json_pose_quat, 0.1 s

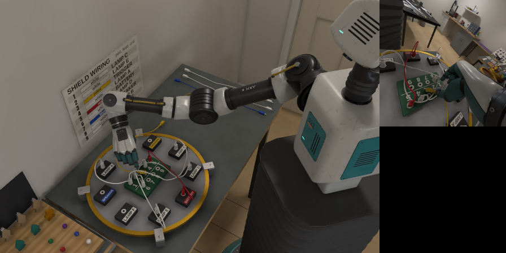R 520 -294 135, -16 19 -97, 5 98 19, 13, tips 15 28 124, 15 67 125, 6 44 74, -10 40 66, -22 39 60. Base. Camera 525 516 1142, -17 -67 -72, -97 24 0
{"arm": {"position": [0.520, -0.294, 0.135], "rotation": [0.080, -0.017, -0.992, -0.096], "gripper": 0.013, "thumb": [0.015, 0.028, 0.124], "index": [0.015, 0.067, 0.125], "middle": [0.006, 0.044, 0.074], "ring": [-0.010, 0.040, 0.066], "little": [-0.022, 0.039, 0.060]}, "base": [0.000, 0.000, 0.000]}

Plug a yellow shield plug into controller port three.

{"arm": {"position": [0.520, -0.293, 0.133], "rotation": [0.080, -0.017, -0.992, -0.101], "thumb": [0.015, 0.028, 0.125], "middle": [0.006, 0.044, 0.075], "little": [-0.021, 0.039, 0.060]}}
